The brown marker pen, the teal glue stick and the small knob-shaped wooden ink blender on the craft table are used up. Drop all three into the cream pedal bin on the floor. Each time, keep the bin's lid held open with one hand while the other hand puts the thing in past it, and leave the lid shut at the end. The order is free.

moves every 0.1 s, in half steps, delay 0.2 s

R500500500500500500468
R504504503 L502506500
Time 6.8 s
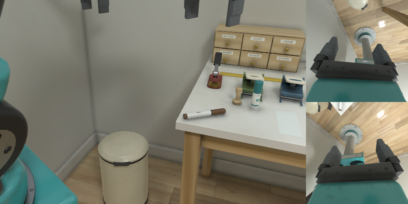C528 R532531402500600501571501430094 L449544507500600500571500430094

R511510510 L502518498500498500500
R523518521 L505538497500494500500
R538530532 L506562497500490500500
R549540541 L511584495500486500500
R550542545 L513596494500484500500
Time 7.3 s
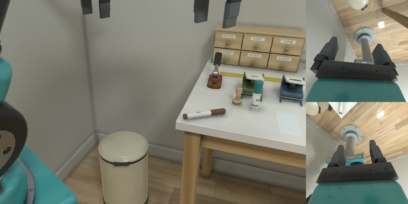C528 R537535406499600501571501430062 L450552506500600500574500433094

R554544548 L513604494500484502500
R554546548 L513604494498484502500
R556546546 L515606494498484500500
R556544546 L513606492498484500500
R554544546 L513604492498484500500
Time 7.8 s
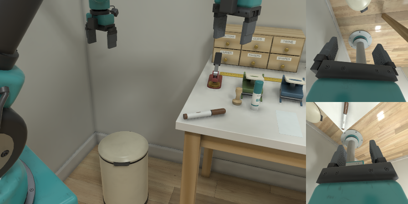C528 R552548419499600501571501430062 L454581505499600499584500445094

R556546548 L513608494498484500500
R554546548498500498500 L513606494498486502500
R556546548 L515606494496486501500
R554544548 L515604494496484499500
R556546548 L515606492498484500500
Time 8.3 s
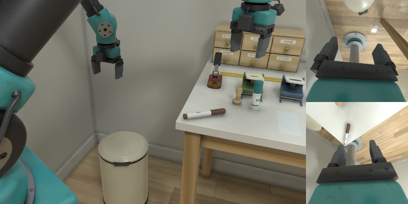C528 R567560432500600500571500430062 L458610503498600496591500458094

R552546546 L513606494498484502500
R549542541 L515606494496484501500
R538532534 L515606494496484499500
R525522522 L513606494498484500500
R512510512 L513604494498486500500
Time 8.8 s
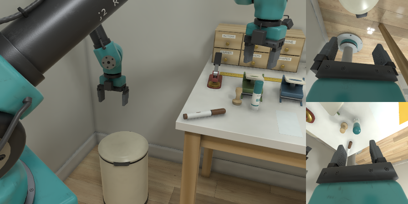C528 R581572443500600500571500430062 L462640501498600492596499473094

L515606492498484500500
R500500500 L515604494500484500500
L515608494500484500500
L513606494500484500500
L515606494500484500500
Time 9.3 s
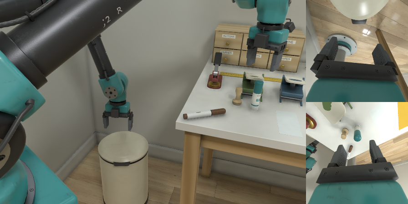C528 R582573445500600500571500430062 L466670499499600490599500487094

L515596496502486500500
L511586495502486500500
L508564497502490500500
L506540499502494498500
L504522501
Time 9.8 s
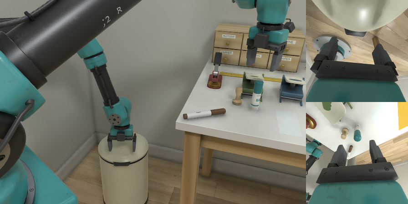C528 R582573445500600500571500430062 L469694497499600491600501501094

L502506502500498500500
L500500500
hold
hold
R500504500 L498504498498500500500
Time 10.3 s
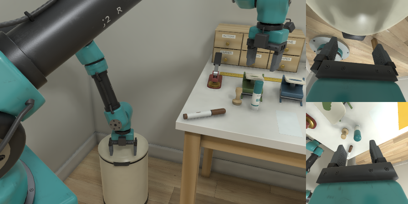C528 R582573445500600500571500430062 L470697497500600491600500502094

R500510500 L495512493494500499500
R502522500 L492526487492498499500
R502536498 L490540482488498500500
R500550498 L490548482490498501500
R500558500 L498546488
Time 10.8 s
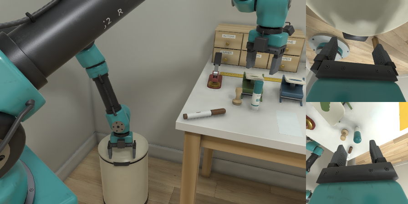C528 R582578445500600500571500430062 L468703495501599485600500503094

R500558500 L499540492
R500550500 L501528496500500500500
R500534500 L500514498
R500526500 L500506498
R500512500
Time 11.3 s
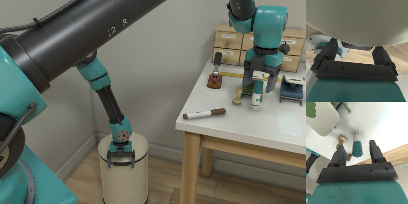C528 R582592445500600500571500430062 L467712493501598483600500504094

hold
hold
R500498500500500500460 L500500500500500500460
R500500500500500500460 L500500500500500500460
R502500500500500500460 L500500500500500500460
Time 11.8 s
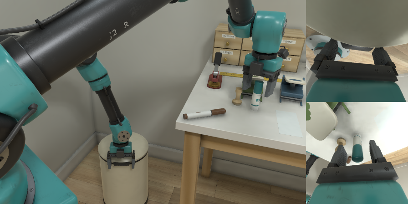C528 R582593445500600500571500430058 L467712492501599483600500504089

R500500500500500500460 L500500500500500500460
R500500500500500500460 L500500500500500500490
R500500500 L500500500500500500490
L500500500500500500490
hold
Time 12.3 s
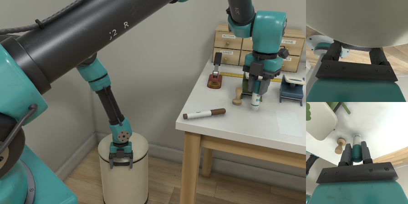C528 R583593445500600500571500430024 L467712492501599483600500504076

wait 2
R500488500 L500490500498500500500
R500474500 L500474502496500499500
R500452500 L501450504494500499500
R496432501 L501430510490500499500
R479416505500502502500 L499414518488500500500
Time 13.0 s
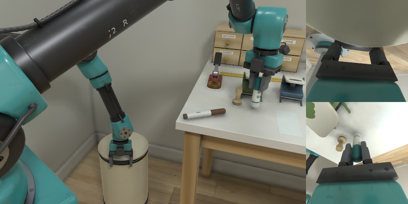C528 R583588445500600500571500430024 L467706493501598479600500504076

R458414512501502506500 L500406528486500500500
R434432525503502508500 L499404536486500500500
R414452536505502511500 L500406544486498500500
R407474543506502513500 L499412552486498500500
R405488545506502513500 L498416560486498500500
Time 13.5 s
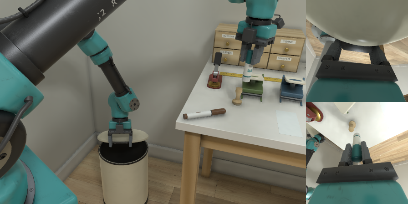C528 R568568450495600502570505429023 L467681500501594465600500503076

R403502547506502513500 L499422566486498500500
R400508549508502513500 L498428572486498498500
R402518549509502511500 L497434580486498498500
R405526547507502509500 L497440582486500498500
R411540546507502509500 L497452580488498498500
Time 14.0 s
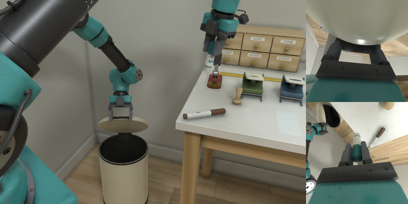C528 R542569463484598509567518428023 L467660517501587451600500503076

R419550543507502507500 L496464570488498498500
R425564542507502505500 L496476554492498499500
R432572541506502501500 L498486532496498499500
R442580536506502499500 L498494516
R445586535506502499500
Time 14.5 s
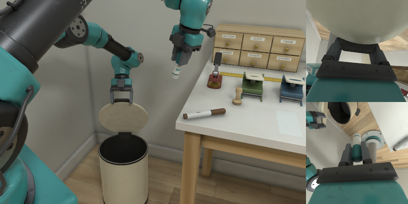C528 R520584475479597515564525428023 L466651533502582443600500503075

R451588533506502497500
R451588533
R453588530505500497500
R455594530506500497500
R457594530506500497500
